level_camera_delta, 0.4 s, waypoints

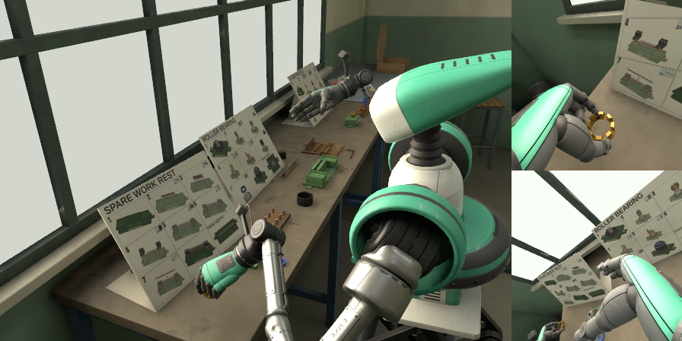R 151 406 1319, -55 25 -80, -73 32 60, 96, tips 15 -12 123, 21 106 124, 4 106 125, -13 107 122, -28 104 102. L -130 704 843, -20 92 33, 90 4 43, 27, tips 15 -17 124, 15 -74 126, 6 -45 65, -10 -41 58, -21 -41 52. Base. Camera 782, -1 42 91, 100 3 0

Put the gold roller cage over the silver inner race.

R499500501500500500500 L540490600500543499485t500493499i501508499m500500500r499499499l500500500 B500500500
